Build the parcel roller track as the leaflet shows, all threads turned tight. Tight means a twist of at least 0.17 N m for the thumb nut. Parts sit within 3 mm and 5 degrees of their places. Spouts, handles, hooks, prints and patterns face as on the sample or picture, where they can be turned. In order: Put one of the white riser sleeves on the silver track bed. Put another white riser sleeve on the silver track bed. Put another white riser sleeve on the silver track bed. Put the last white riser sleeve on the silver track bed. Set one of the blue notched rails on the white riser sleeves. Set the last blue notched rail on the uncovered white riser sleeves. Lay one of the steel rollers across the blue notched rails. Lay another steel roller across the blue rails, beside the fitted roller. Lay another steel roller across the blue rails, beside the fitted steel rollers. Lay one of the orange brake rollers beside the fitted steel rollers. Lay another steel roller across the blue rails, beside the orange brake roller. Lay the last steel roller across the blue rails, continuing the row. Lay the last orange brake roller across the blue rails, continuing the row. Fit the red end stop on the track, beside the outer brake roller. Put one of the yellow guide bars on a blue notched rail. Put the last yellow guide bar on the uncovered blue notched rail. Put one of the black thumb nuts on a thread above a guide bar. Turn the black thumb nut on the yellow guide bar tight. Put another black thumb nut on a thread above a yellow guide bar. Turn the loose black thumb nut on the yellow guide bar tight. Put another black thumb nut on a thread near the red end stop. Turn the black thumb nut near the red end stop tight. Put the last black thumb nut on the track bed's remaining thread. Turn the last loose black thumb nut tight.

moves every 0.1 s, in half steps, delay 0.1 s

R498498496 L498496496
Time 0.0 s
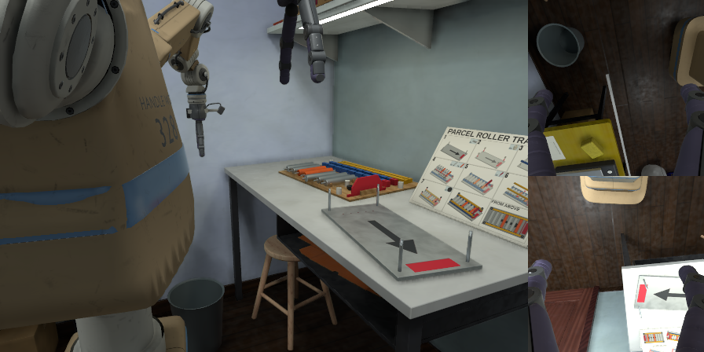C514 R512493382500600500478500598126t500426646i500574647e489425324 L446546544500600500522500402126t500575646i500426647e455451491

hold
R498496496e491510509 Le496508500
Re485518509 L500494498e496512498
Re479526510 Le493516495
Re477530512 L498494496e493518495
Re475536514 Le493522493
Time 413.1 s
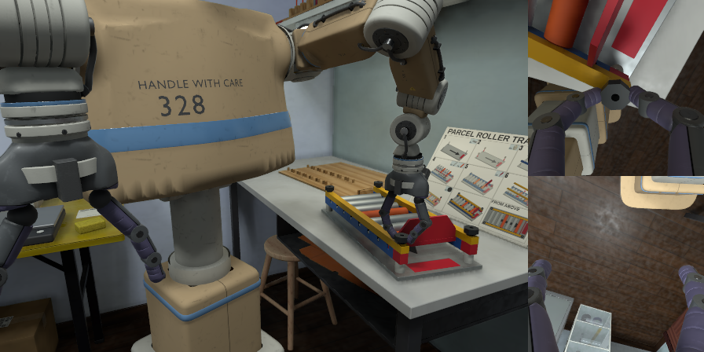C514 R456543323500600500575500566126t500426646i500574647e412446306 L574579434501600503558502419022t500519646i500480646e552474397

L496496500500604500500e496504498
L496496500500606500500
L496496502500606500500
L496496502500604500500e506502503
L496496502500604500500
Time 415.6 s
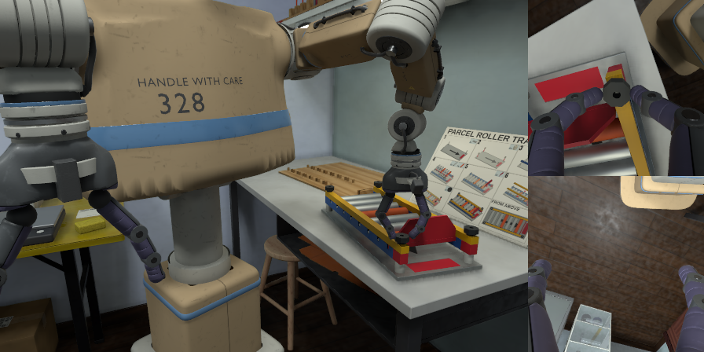C514 R456543323500600500575500566126t500426646i500574647e413445306 L574577434502600498400502499028t500523646i500479646e553475397

L498498502500394500500e492492497
L498498502500392500500t500501500i500499500
L498498502500392500500
L498498502500392500500e498486502
L498498502500394500500e505474506
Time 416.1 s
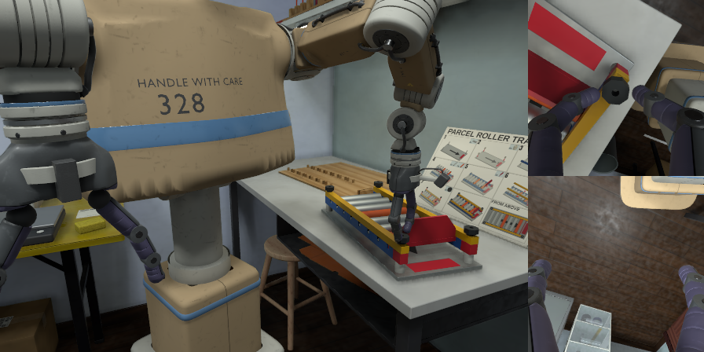C514 R456543323500600500575500566126t500426646i500574647e412445306 L574576434503600500442502418033t500525646i500476647e552474397

L500498502500390500500
L500498502500390500500
L498498502500392500500
L500498500500392500500e502492504
L500498502500394500500
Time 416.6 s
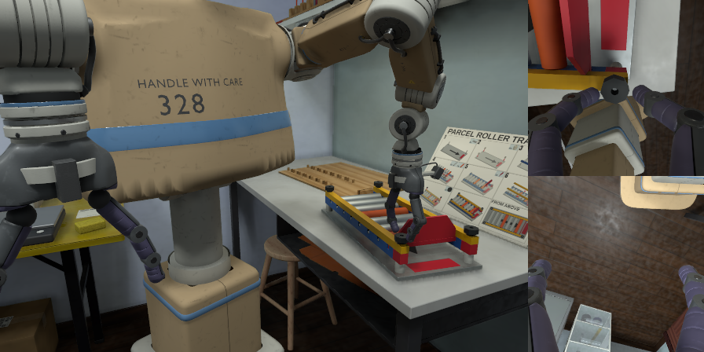C514 R456543323500600500575500566126t500426646i500574647e412445306 L573576434502600502537502407033t500525646i500476647e552470398

L500498504500394500500
L498498502500392500500
L498498502500392500500e509490505
L500498502500394500500
L500498502500392500500e506500503
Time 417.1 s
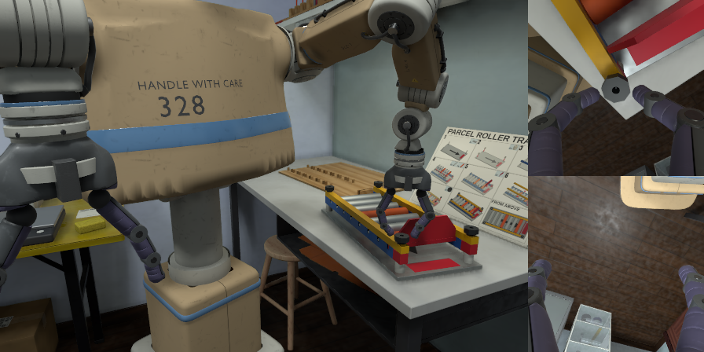C514 R456543323500600500575500566126t500426646i500574647e412446306 L573577434499600503598502481033t500525646i500476647e554468399

L500498502500394498500
L500498502500392498500
L498498502498392500500
L498498502498394500500
L500498502500394500500e513490511
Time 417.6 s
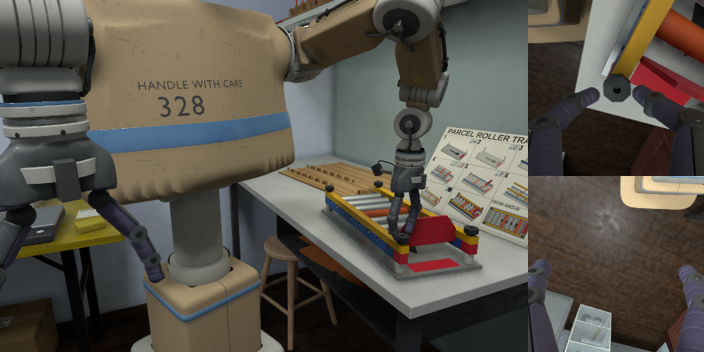C514 R456543323500600500575500566126t500426646i500574647e412446306 L573577434498600500569501573033t500525646i500476647e557468401

L500498502500392500500
L498498504500394500500
L498498504500392500500
L500498502498398500500
L500506502498422500500
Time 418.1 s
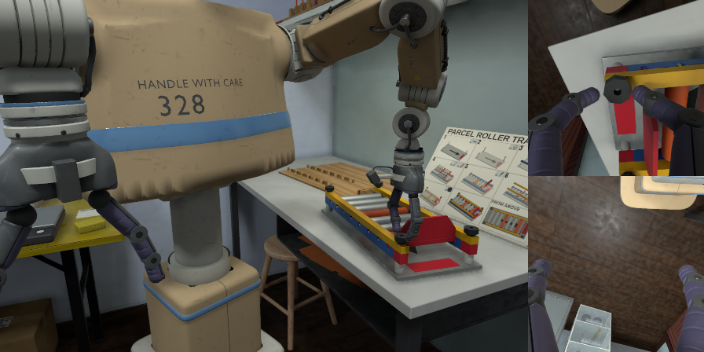C514 R456543323500600500575500566126t500426646i500574647e412446306 L573577434498600498477501597033t500525646i500476647e559466403

L498514502500450500500t500494500i500505500
L498512502500468500500
L498504502500482500500t500497500i500505500
L500498500500496500500t500501499i500505500
L500498500500514500500t500493498i500507498
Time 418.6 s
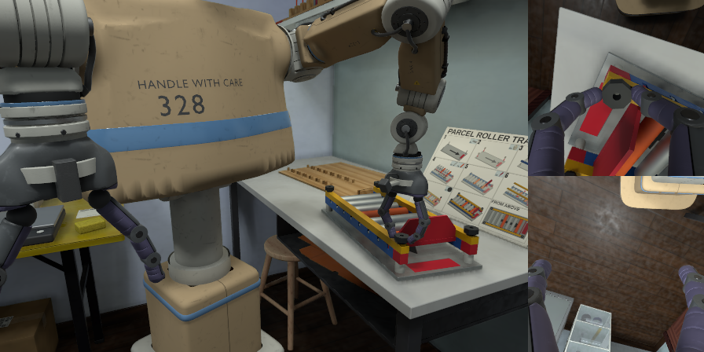C514 R456543323500600500575500566126t500426646i500574647e412446306 L573579434499600497435501576027t500522647i500479647e560468403

L500498502500552500500t500482494i500520492
L500498502500586500500t500473489i500531484e498502498
L500498500498602500500t500472487i500535481
L500498500498606500500t500472487
L500498500500606500500
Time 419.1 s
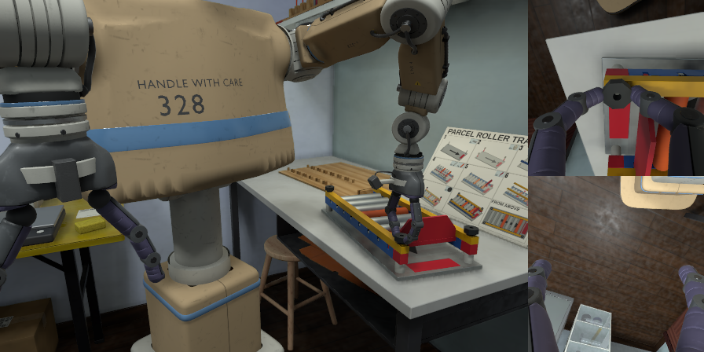C514 R456543323500600500575500566126t500426646i500574647e412446306 L573579434498600498485501599023t500521646i500482646e560468403

L500496500500606498500e487504491
L500496500500608498500i500535481
L502496498500606500500
L502496498500608500500
L500496498498608500500e487504491
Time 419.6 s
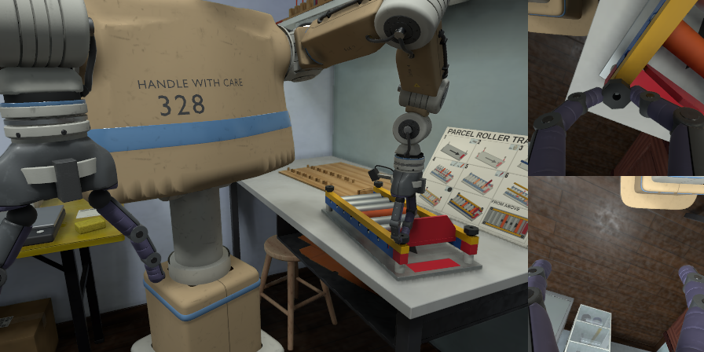C514 R456543323500600500575500566126t500426646i500574647e412446306 L573579434497600501573501568022t500520646i500481646e557471400

L500496498498606500500
L500496498500606500500
L500496498500606500500
L500496498498606500500e491504495
L500496498498610500500
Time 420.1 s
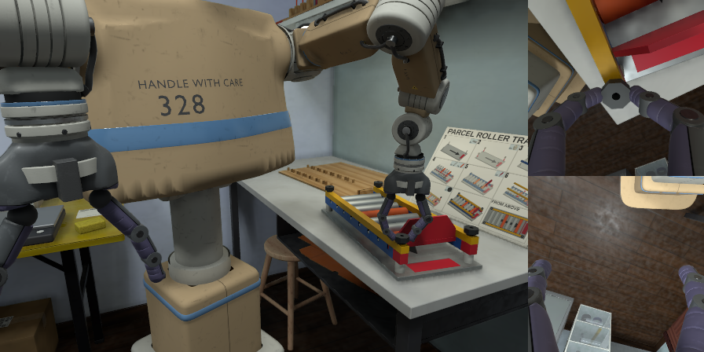C514 R456543323500600500575500566126t500426646i500574647e412446306 L573579434499600503597502477022t500520646i500481646e553473398

L498496498498606500500
L498496498500606498500e490504495
L498496498500606498500
L498496498500608500500
L498496500498606500500
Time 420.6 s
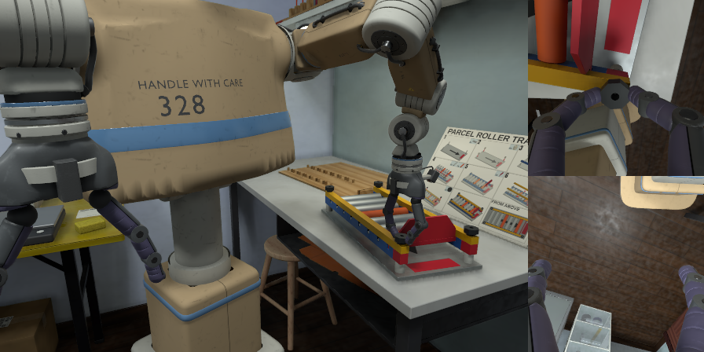C514 R456543323500600500575500566126t500426646i500574647e412446306 L574579434502600503533502405022t500519646i500480646e551475397

L498496500498606500500t500475488i500537480
L498496500500606500500e506500503
L498496500500606500500
L500496500500608500500
L500496502500604500500
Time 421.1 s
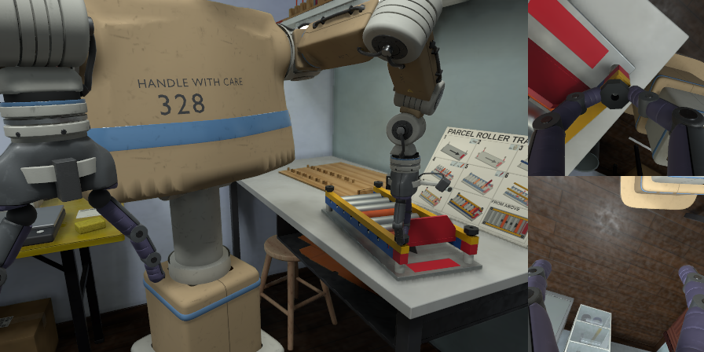C514 R456543323500600500575500566126t500426646i500574647e412445306 L573579434503600500439502421022t500519646i500480646e552476397

L500496500500606500500
L500496500500606500500e509498505
L500496500498598500500
L502496500498564500500
L502496500
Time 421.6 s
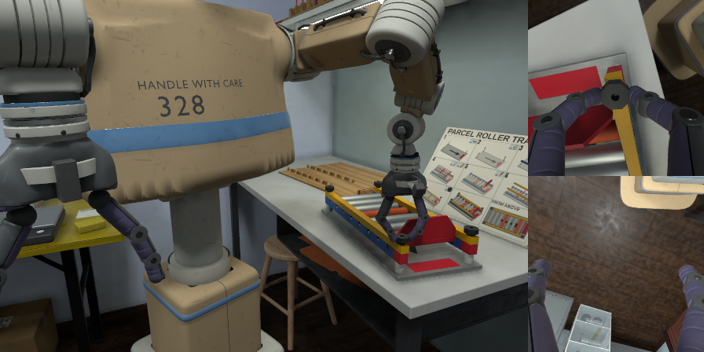C514 R456543323500600500575500566126t500426646i500574647e412446306 L573579434502600498400502505022t500519646i500480646e553477397

hold
hold
L500496500500496500500t500487495i500520492
L500494500500490500500t500499500i500501500
L500486500500478500500t500502500i500498500
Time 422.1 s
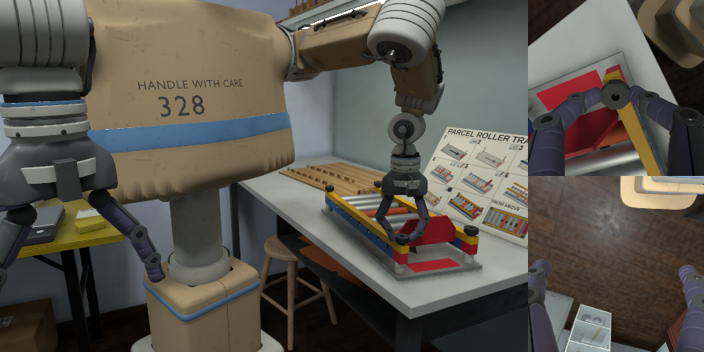C514 R456543323500600500575500566126t500426646i500574647e412446306 L573579434501600498401501513023t500520646i500480646e554477398

L500480500500464500500t500503500i500496500
L500484502500434500500t500503499
L498494502500406500500i500497500
L498498502500396500500t500502500
L498498504500392500500e494492497
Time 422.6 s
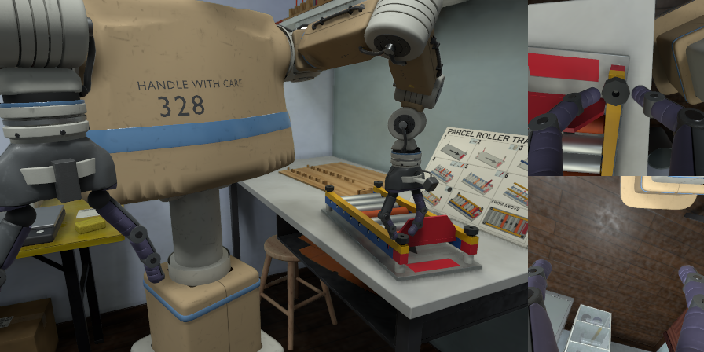C514 R456543323500600500575500566126t500426646i500574647e412446306 L573577434502600499409501458032t500524646i500476647e552475397

L500498504500392498500
L500498502500392498500e505480508
L498498500500392500500
L498496500500394500500e500486504
L500498502500392500500
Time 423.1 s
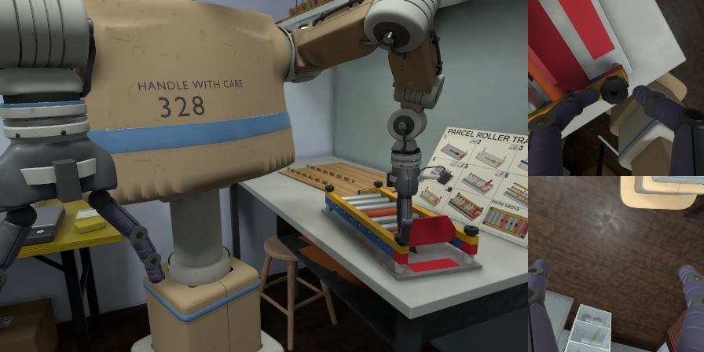C514 R456543323500600500575500566126t500426646i500574647e412446306 L573577434503600501487502401033t500525646i500476647e552471397

L500498502500392500500
L498498502500390500500
L498498502500392500500e504492504
L500498502500392500500
L500498504500390500500
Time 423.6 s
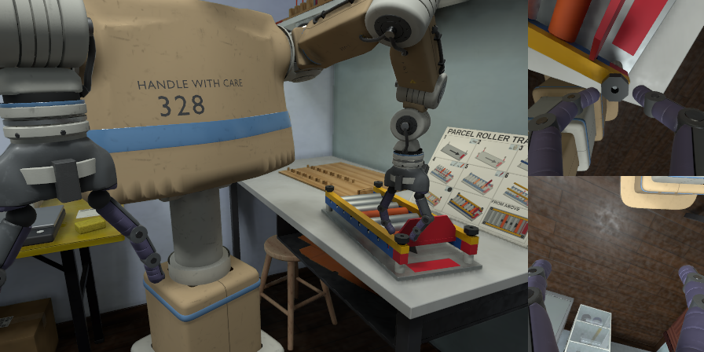C514 R456543323500600500575500566126t500426646i500574647e412446306 L573577434500600503576502435033t500525646i500475647e553470398

L500498504500392500500
L500498502500394500500
L500498502500394500500
L498498502500394500500
L498498502500394500500
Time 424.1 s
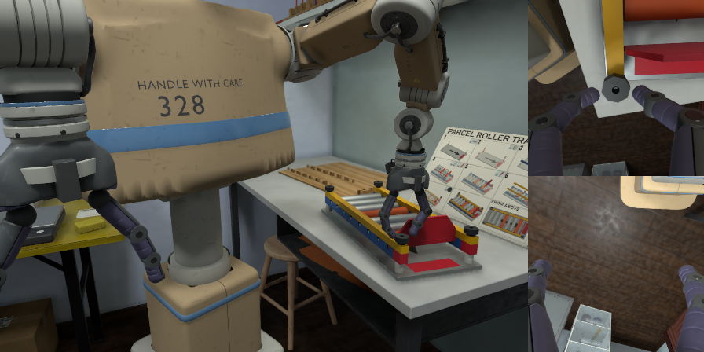C514 R456543323500600500575500566126t500426646i500574647e412446306 L574577434498600502596502529033t500525646i500475647e555468400

L498498502500392500500
L500498502500390498500
L500498502500392498500
L500498502498394500500e513490509
L498498502498392500500
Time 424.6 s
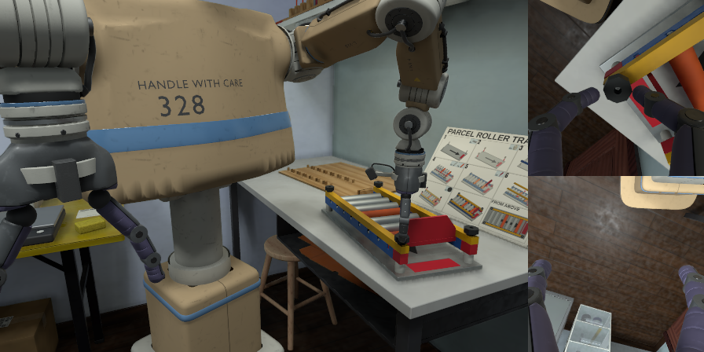C514 R456543323500600500575500566126t500426646i500574647e412446306 L573577434498600499527501596033t500525646i500475647e557468401

L498498504500392500500
L498500504500400500500
L500508502500422500500
L498514502500450500500t500495500i500505500e506508501
L498510502500468500500
